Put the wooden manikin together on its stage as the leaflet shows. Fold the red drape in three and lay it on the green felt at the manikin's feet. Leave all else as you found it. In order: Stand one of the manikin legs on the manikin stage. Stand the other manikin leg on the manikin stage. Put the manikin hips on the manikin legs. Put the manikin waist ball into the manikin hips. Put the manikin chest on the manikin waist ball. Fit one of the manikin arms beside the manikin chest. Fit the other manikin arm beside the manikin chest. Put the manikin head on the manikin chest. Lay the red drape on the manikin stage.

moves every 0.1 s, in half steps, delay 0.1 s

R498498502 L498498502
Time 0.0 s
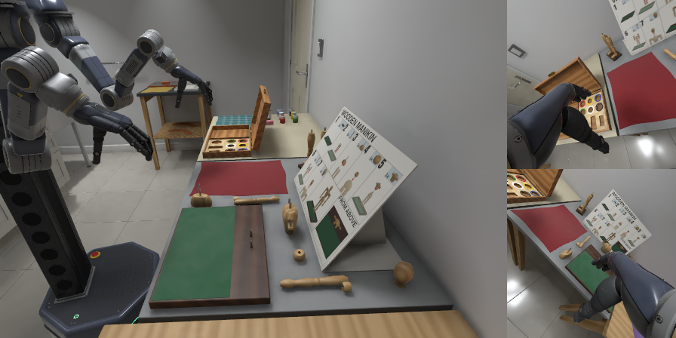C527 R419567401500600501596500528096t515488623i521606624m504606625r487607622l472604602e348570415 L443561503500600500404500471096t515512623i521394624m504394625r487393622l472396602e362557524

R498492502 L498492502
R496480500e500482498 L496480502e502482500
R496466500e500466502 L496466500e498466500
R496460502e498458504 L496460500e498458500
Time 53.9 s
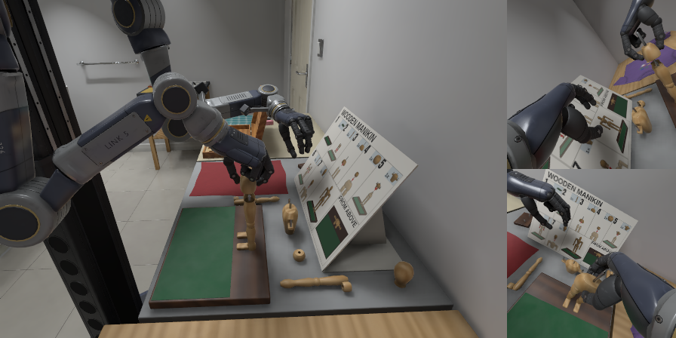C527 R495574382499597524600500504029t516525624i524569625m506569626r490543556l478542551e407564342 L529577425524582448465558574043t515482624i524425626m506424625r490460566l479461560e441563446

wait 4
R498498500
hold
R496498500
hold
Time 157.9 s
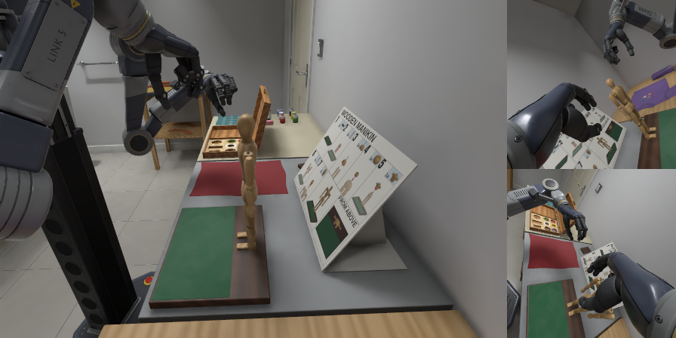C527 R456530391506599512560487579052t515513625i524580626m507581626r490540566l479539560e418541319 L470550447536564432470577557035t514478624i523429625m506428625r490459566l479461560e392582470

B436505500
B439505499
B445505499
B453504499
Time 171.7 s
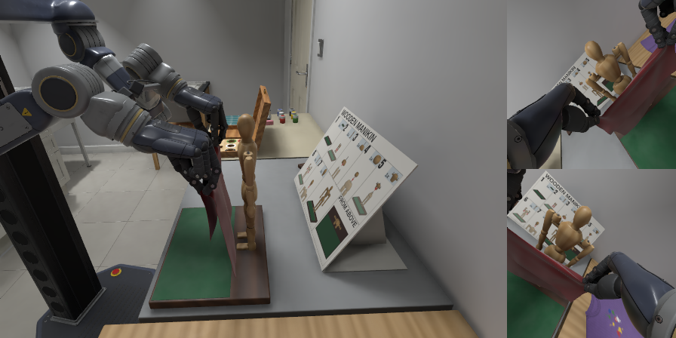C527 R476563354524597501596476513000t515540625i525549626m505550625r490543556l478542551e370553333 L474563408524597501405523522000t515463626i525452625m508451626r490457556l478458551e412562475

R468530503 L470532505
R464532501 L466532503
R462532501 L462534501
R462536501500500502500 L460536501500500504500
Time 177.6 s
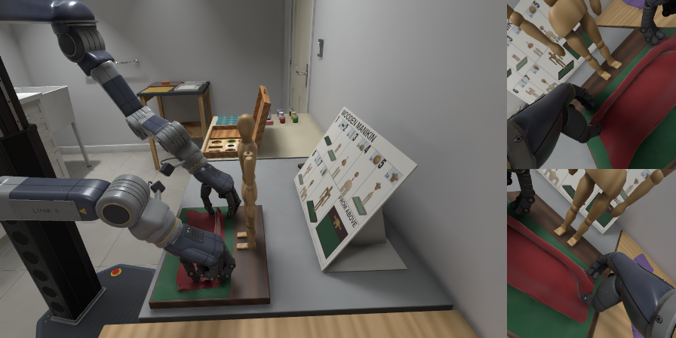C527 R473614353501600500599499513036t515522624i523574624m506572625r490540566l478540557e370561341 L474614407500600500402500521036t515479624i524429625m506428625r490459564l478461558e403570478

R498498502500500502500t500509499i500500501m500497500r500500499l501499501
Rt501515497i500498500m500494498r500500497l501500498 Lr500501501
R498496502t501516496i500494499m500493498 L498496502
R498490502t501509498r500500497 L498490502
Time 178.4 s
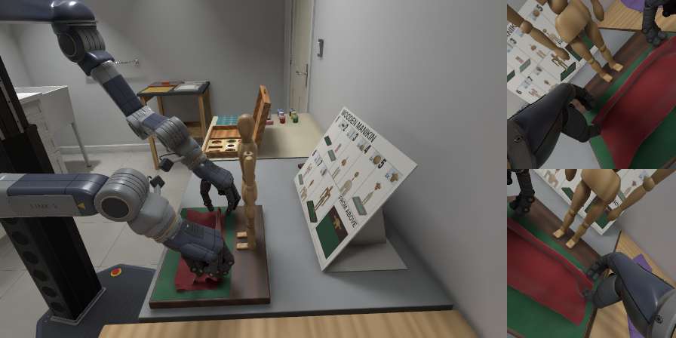C527 R473609353500600500599500514031t515525624i524571625m506571625r490540565l479539558e370560340 L473609407500600500402500521035t515478624i524428625m507428625r490460566l478460559e404570478

R472444502e483492483 L472444500
R454444500e468496481 L454444500
R438444499 L438444501
R432446502500500500500 L434446500
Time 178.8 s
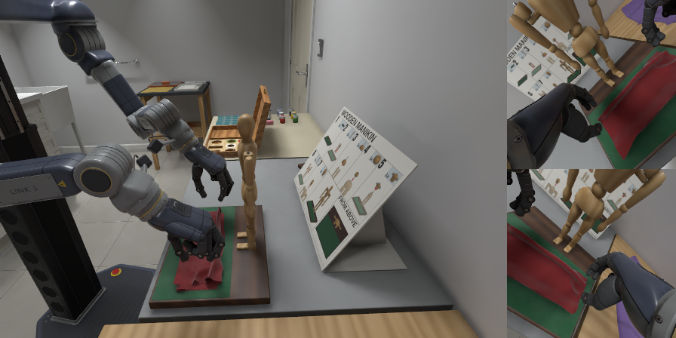C527 R466597353500600500599500513034t515522625i524572626m506571625r490540566l479539560e363560336 L466596407500600500402501521035t515478624i524428625m507428625r490460566l478460559e402571478

R438448501 L438450501
R454462502 L454462502e504498498
R470476503 L470478501
R486490503 L486490501
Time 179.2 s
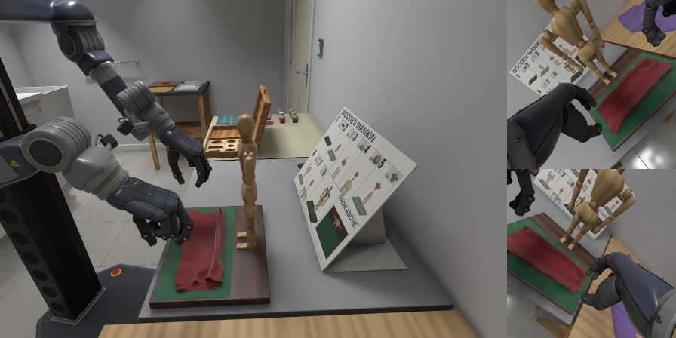C527 R454587352501600500599499513034t515522625i524572626m506571625r490540566l479539560e356562336 L455587407501600500402501521035t515478624i524428625m507428625r490460566l478460559e402571478

hold
hold
R498498502
hold
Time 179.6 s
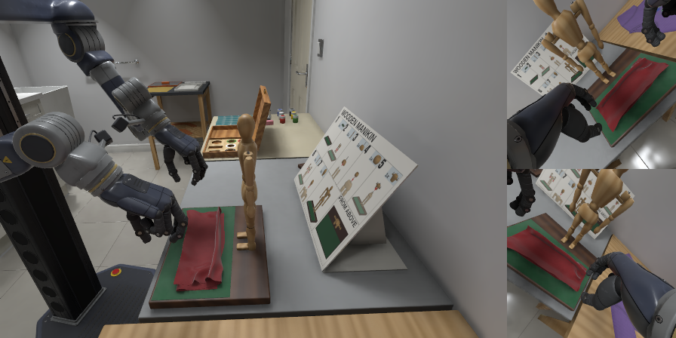C527 R453587352500600500599500513034t515522625i524572626m506571625r490540566l479539560e356562335 L454586407500600500402500521035t515478624i524428625m507428625r490460566l478460559e402571478

hold
hold
hold
hold
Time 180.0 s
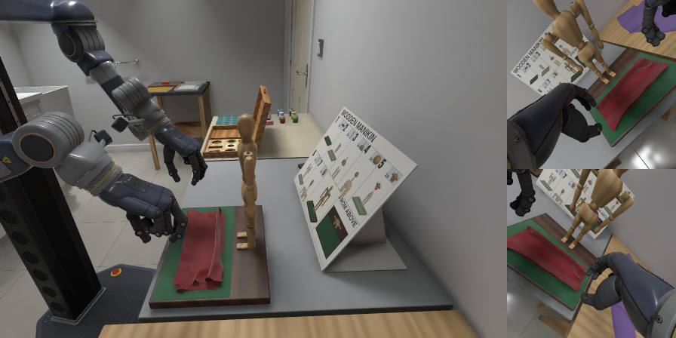C527 R453587352500600500599500513034t515522625i524572626m506571625r490540566l479539560e356562335 L454586407500600500402500521035t515478624i524428625m507428625r490460566l478460559e402571478

hold
hold
hold
hold
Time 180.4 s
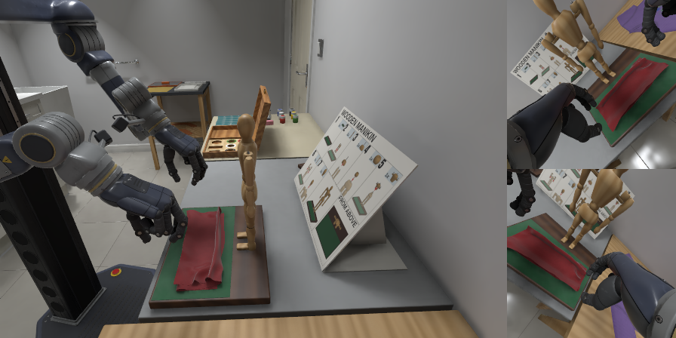C527 R453587352500600500599500513034t515522625i524572626m506571625r490540566l479539560e356562335 L454586407500600500402500521035t515478624i524428625m507428625r490460566l478460559e402571478

done
